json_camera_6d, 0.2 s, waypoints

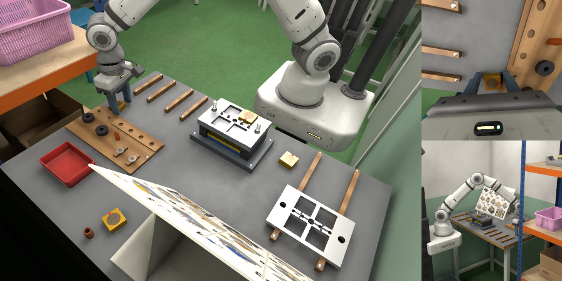R -269 -108 788, -5 68 74, -35 68 -65, 52. Camera 545, 6 -67 -74
{"arm": {"position": [-0.269, -0.108, 0.788], "rotation": [0.935, 0.291, -0.202, -0.351, 0.678, -0.646], "gripper": 0.052}}

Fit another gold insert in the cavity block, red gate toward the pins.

{"arm": {"position": [-0.269, -0.108, 0.788], "rotation": [0.935, 0.291, -0.203, -0.351, 0.678, -0.646], "gripper": 0.012}}
